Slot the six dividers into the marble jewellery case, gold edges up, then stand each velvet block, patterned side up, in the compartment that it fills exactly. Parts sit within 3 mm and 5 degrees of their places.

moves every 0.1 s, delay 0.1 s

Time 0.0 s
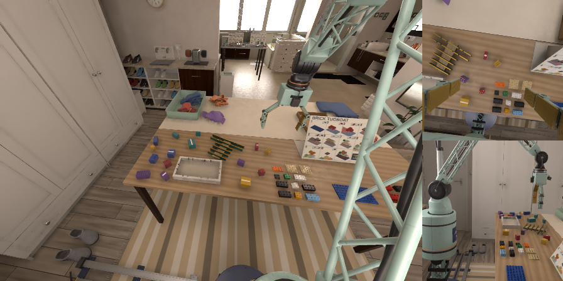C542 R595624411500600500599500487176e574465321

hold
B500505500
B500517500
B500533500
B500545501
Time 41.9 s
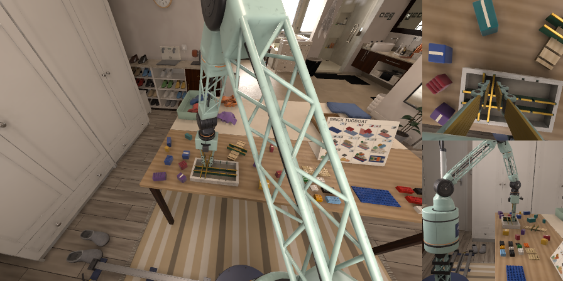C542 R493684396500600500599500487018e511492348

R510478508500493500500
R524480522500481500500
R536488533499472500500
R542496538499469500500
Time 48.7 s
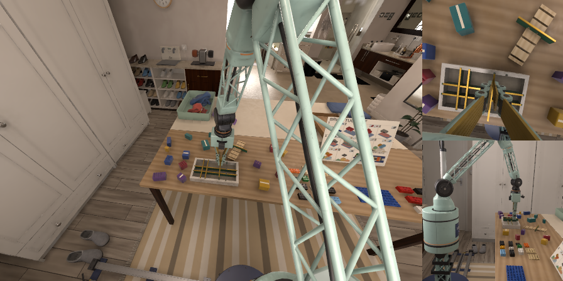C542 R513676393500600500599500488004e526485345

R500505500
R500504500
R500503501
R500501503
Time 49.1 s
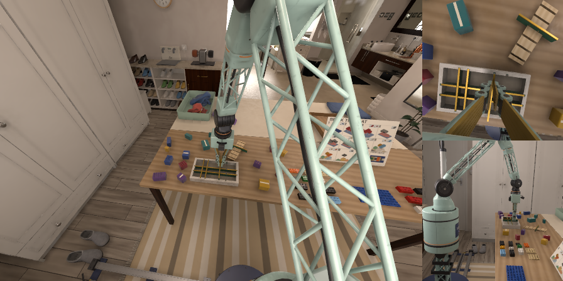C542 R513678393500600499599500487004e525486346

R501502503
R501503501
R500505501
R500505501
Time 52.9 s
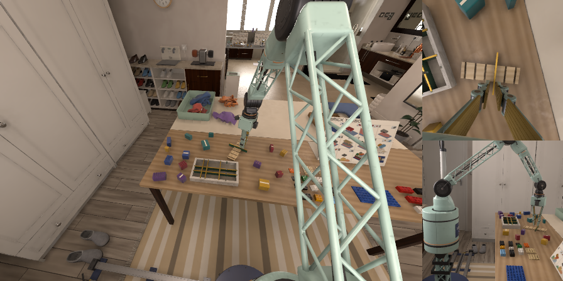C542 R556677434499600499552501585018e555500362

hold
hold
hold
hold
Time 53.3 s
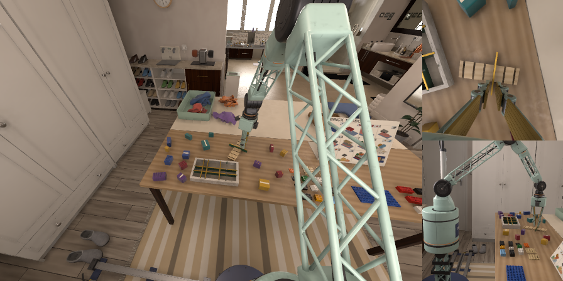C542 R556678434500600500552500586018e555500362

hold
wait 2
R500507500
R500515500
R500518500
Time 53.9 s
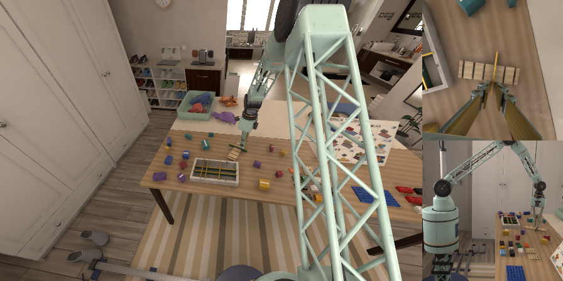C542 R556681434500600500552500586018e555502363

R500515500
R500509500
R500507500
R500503500
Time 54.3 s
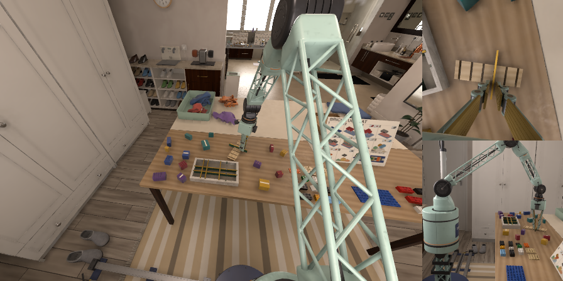C542 R556685434500600500552500586018e555505365

hold
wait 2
R500500500500500500482
hold
hold
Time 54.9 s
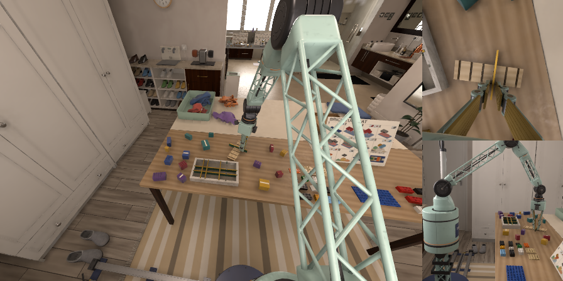C542 R556686435500600500552500586014e555505365

hold
hold
hold
R500497500
R500492500
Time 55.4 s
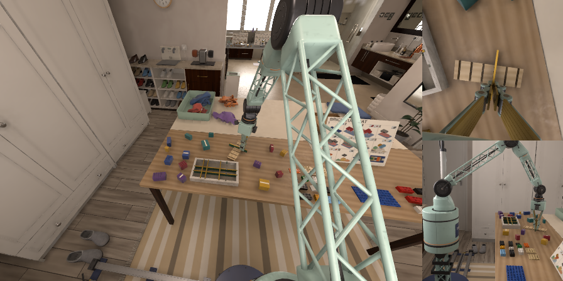C542 R556686435500600500552500586004e555505365

R500485500
R500481500
R499478498499493500500
R495476494499482500500
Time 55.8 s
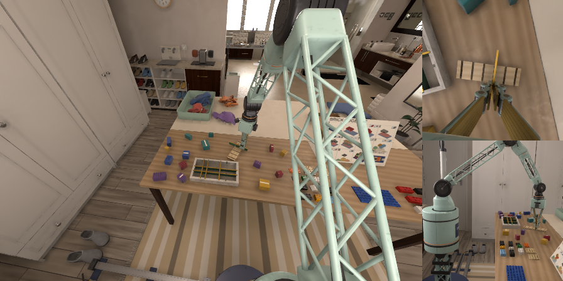C542 R556679434500600501551500586004e555500362

R489480485499472500500
R481487476500465500500
R476495469500461500500
R474499467499459499500
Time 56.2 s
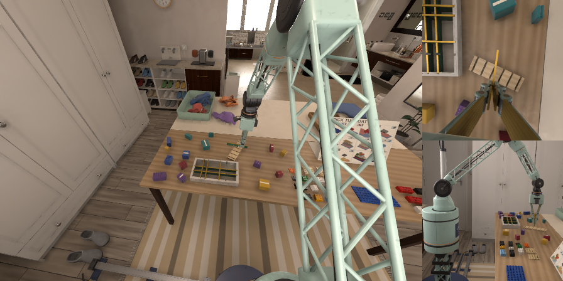C542 R550672427500600501510499599004e550492355

R475501467498459500500
R475502467498460500500
R475501467499460501500
R474501467499460501500
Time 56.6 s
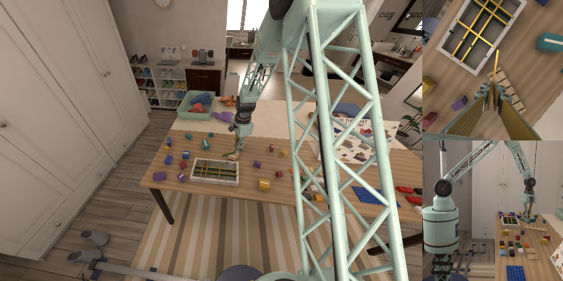C542 R539673412501600501446499584004e543487350

R475501467498460501500
R475502467498459500500
R477502470498463500500
R480502475499469501500
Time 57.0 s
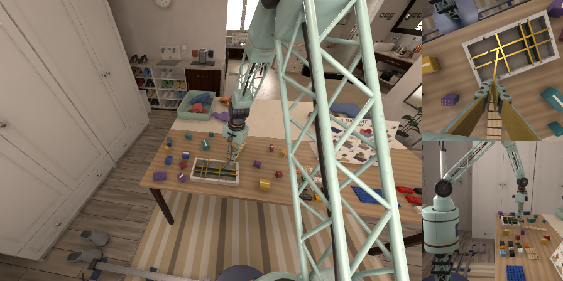C542 R529673399501600501411500546004e536483345

R486502481498477501500
R491504488499483501500
R495505493499489501500
R497505497499494501500
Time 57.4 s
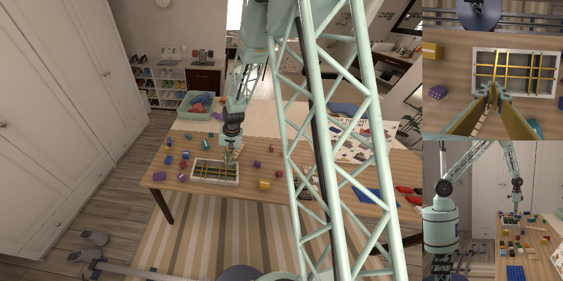C542 R524675392500600501401500516004e533483344

hold
R500501501
R500500500500500500500
R500500500
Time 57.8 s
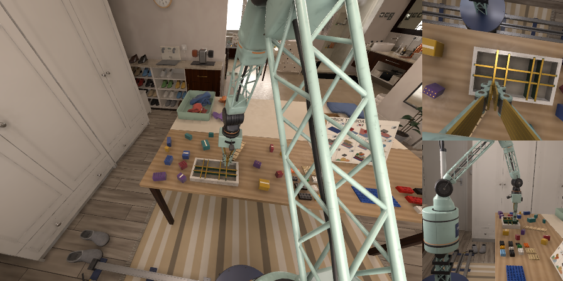C542 R524676392500600500401500513004e533483344

hold
hold
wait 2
R500501500
R500503499
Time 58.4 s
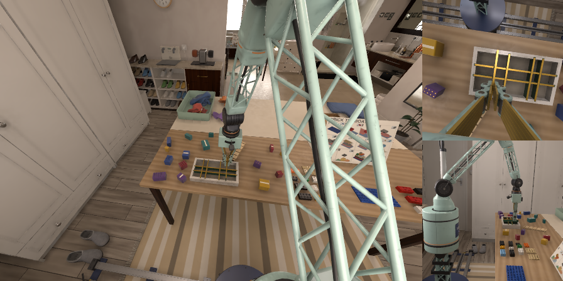C542 R524676392500600500401500513004e532483344

R500505499
R500505500
R500505500
R500504500
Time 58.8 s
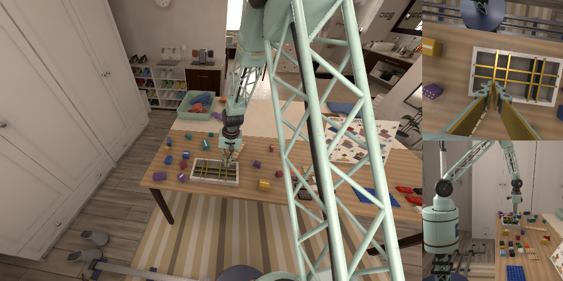C542 R524678392500600500401500513004e532485346

R501503501
R501502503
R501502503
R500503501
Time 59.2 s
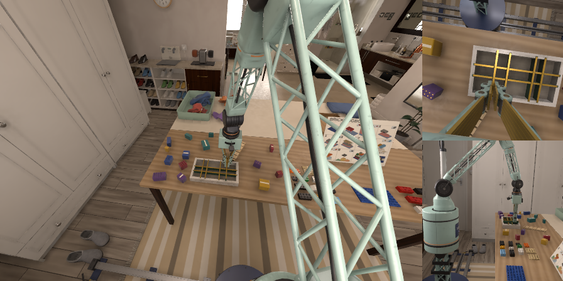C542 R524678392500600499401500513004e532486347

R500504500
R500506500
R500506500
R500506500
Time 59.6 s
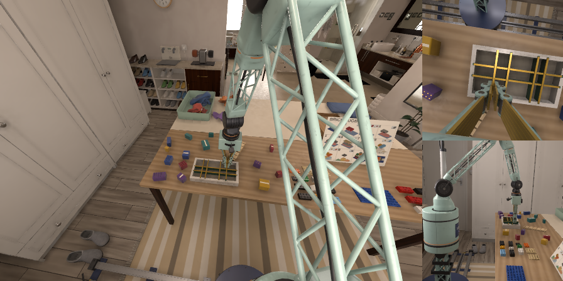C542 R524681392500600500401500513004e532487348

R500505500
R500505499
R500506499
R500506500
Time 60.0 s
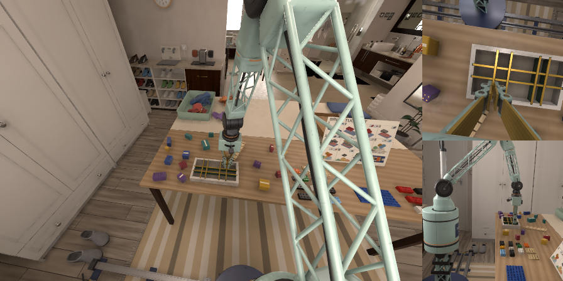C542 R524683392500600500401500513004e532489350

R500505500
hold
hold
R500501500500500500539
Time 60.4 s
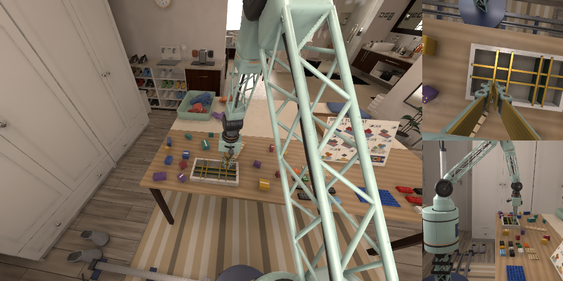C542 R524684392500600500401500513004e532489350

hold
hold
hold
hold
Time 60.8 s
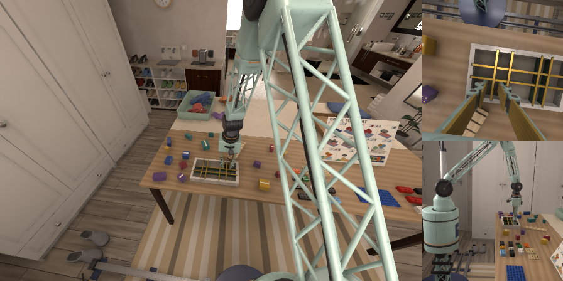C542 R524684392500600500401500513044e532489350

hold
R499495500
R500486501
R510479503500502500500
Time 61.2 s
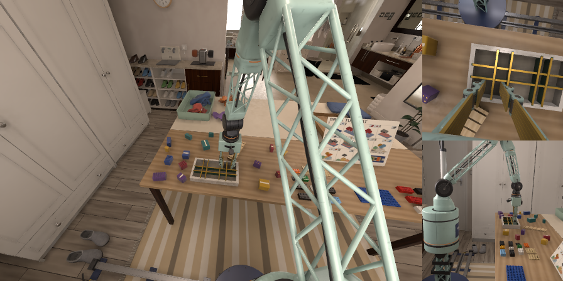C542 R524680392500600500401500513045e532487349

R527478508500506500500
R542484513500509500500
R549493515499511500500
R551499516499512500500
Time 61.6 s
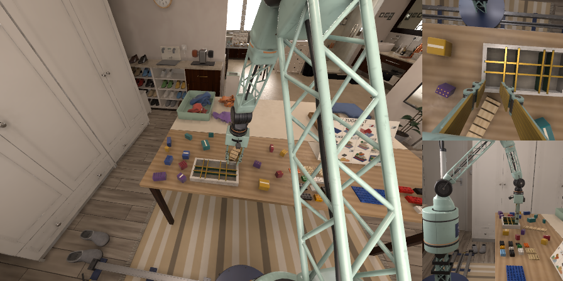C542 R538675397499600500403499524045e543484346

R552501516500512499500
R552500516501511499500
R551501516500511498500
R552501516500512498500
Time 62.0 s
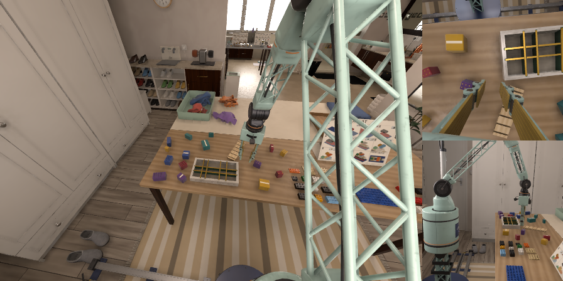C542 R560675404498600500408499540045e558486349

R551501516500512498500
R552500516501511498500
R551500516501511498500
R551501515501512498500
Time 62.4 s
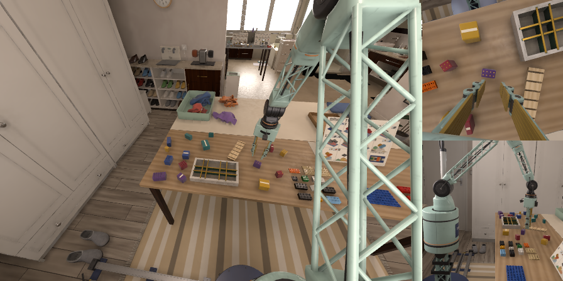C542 R581675410499600499416499554045e572489351

R551501516501512498500
R552501516500511498500
R552500516500511498500
R552501516501511499500
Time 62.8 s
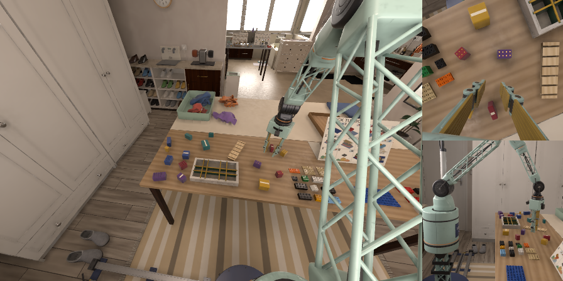C542 R603675417499600499426500568045e586494352

R551501516501511498500
R547500515501511498500
R539501513501509498500
R530500509501506498500
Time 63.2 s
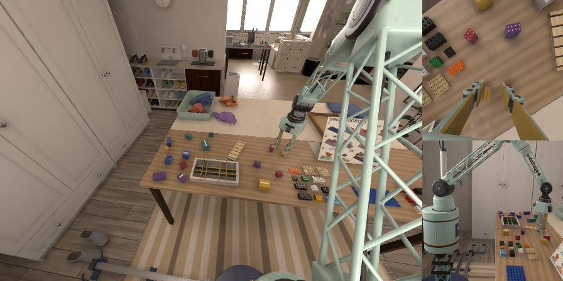C542 R622675423498600499438500578045e597500353

R521500507501504498500
R513501504501503498500
R507501502501502499500
R503500501
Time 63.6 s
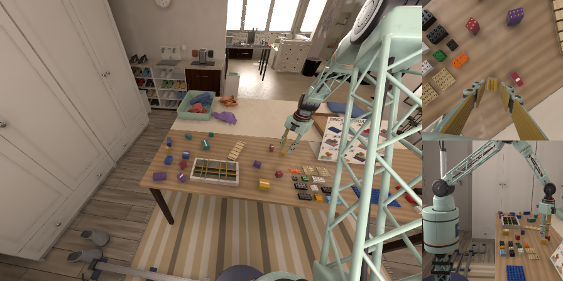C542 R629675425499600500442500581045e601501353

hold
R500500500500500499500
hold
hold
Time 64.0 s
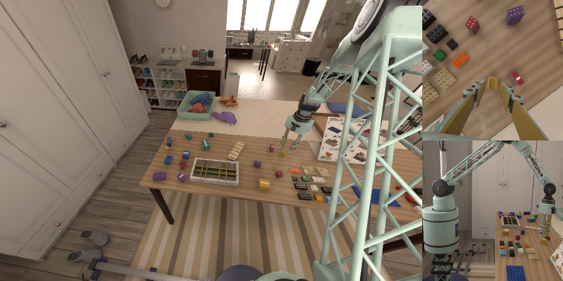C542 R629675425500600500442500581045e600501353

R500506500500496500503
R500513500500492500500
R501516501500493500500
R501512501500496500500
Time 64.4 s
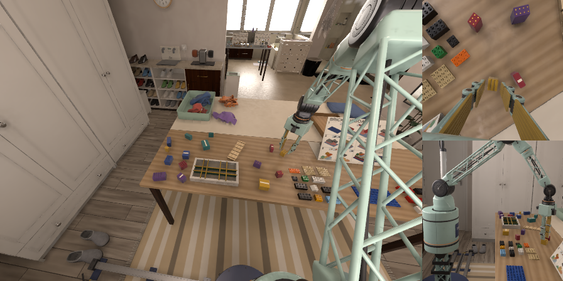C542 R629680425500600500436500576048e601504355

R500508500
R500506499
hold
R500500500
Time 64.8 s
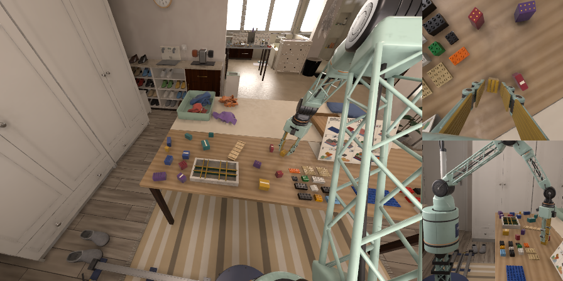C542 R629682425500600500435500576048e602506356

hold
hold
R500500500500499500460
R500500500500499500460
R500500500500500500460
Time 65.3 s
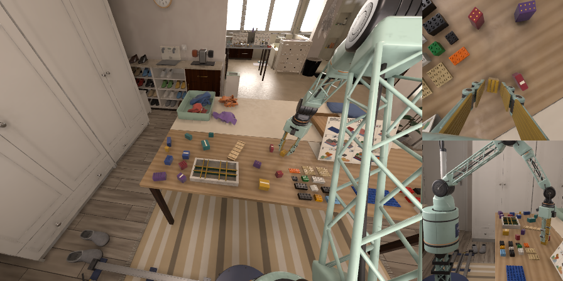C542 R629682425500600500434500575034e602506356

R500500500500501500466
R500499500
R499490500
R497479499500499500500
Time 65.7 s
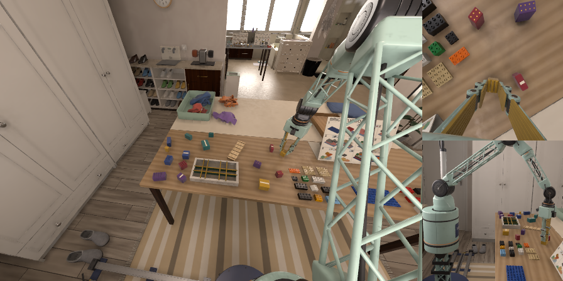C542 R629682425500600500435500576033e601505356

R486467493500497500500
R473464487500494500500
R460471481499492500500
R453484478498491500500
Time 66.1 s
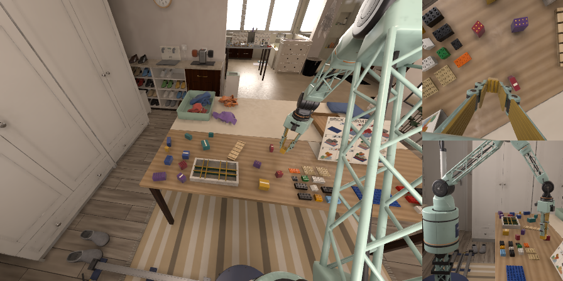C542 R622668422501600502430499572033e593492348

R450496477498491501500
R448499476498491501500
R449502476499491502500
R448502476498491502500
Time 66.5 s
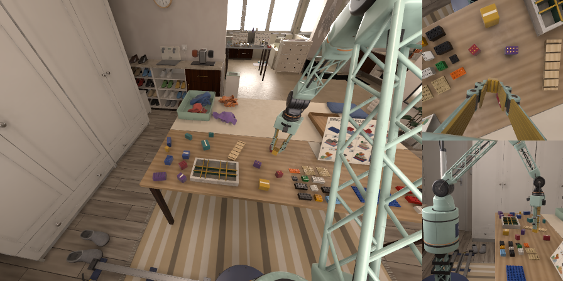C542 R601666412502600501421500562033e580485344

R448502476498490502500
R448502476498490501500
R448502476499491501500
R448502476499491502500
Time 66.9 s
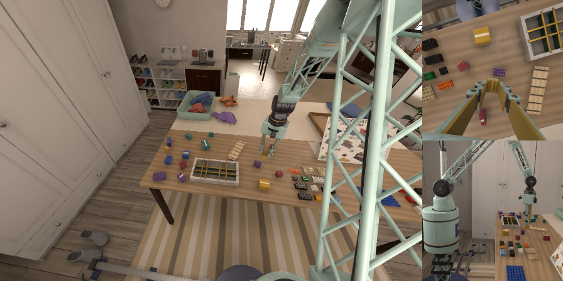C542 R579667402502600501414501551033e567480342

R448501476499490502500
R448501476498490502500
R448502476498491502500
R448502476499491502500
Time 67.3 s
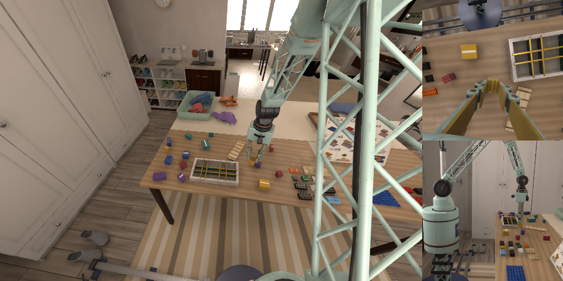C542 R555667391502600501407501537033e553477339

R448502476499491502500
R448502475499490502500
R449502476499490502500
R450502477499491502500
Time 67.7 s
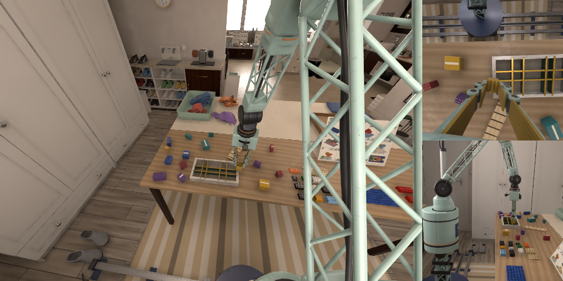C542 R536668382501600501403501525033e539474335

R456502480498492502500
R464502484498494502500
R475503488499496502500
R484505492499497502500
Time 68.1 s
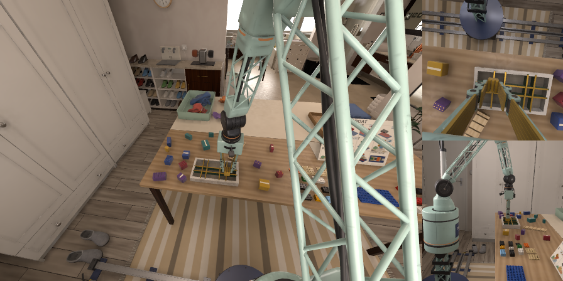C542 R519668374501600500401501515033e528474332

R492506496
R496505499499499501500
hold
hold
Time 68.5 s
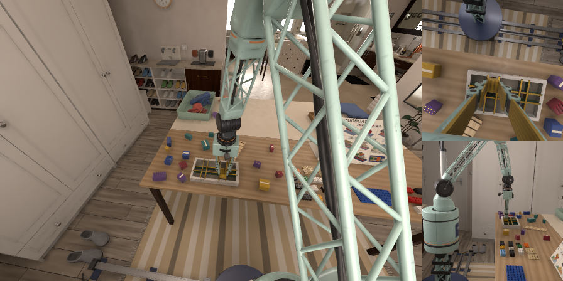C542 R516670372500600500401500513033e526475333

hold
R500504500
R500508500
R500511500
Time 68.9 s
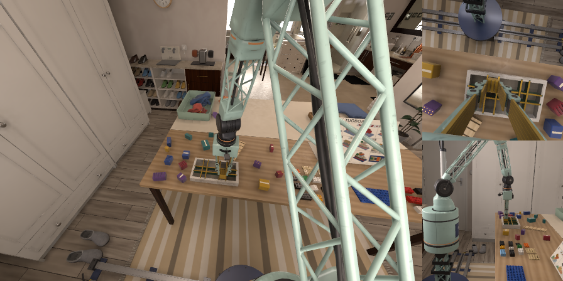C542 R516672372500600500401500513033e526476335

R500511500
R500510500
R500510500
R500508500
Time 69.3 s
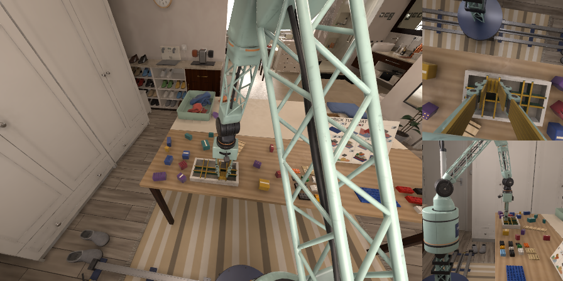C542 R516676372500600499401500513033e525479338

R500507500
R500505500
R500504500
hold
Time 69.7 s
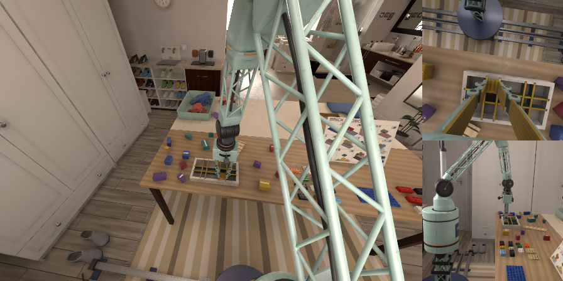C542 R516679372500600500401500513033e525481340

hold
R500501500500500500533
hold
hold
hold
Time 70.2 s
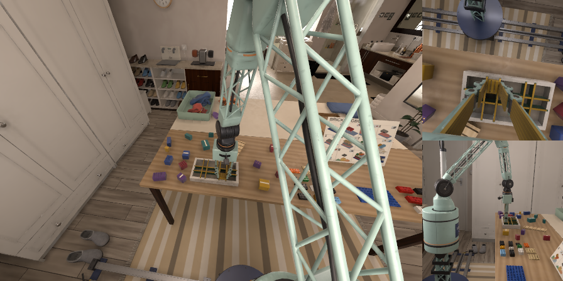C542 R516679372500600500401500513053e525481340

hold
hold
R500498500
R500490500
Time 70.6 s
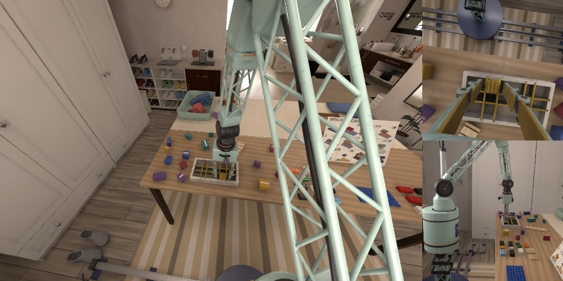C542 R516679372500600500401500513066e525481340

R496483500500502500500
R480482500500506500500
R462488501500510500500
R451495501500511500500
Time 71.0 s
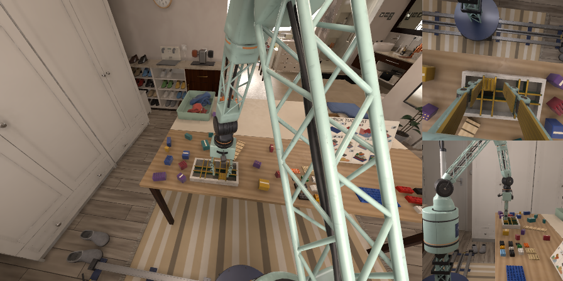C542 R508673373500600500402500521066e521477334

R449500500500512500500
R449502500500512501500
R448502500500512501500
R448501500500512501500
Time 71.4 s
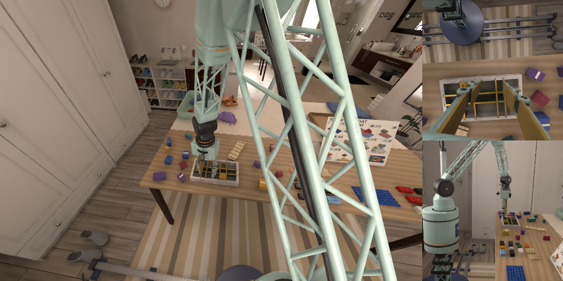C542 R484673373502600500408501539066e506479331

R448502501500512502500
R448502501500512502500
R450502500500512502500
R456502500500510502500
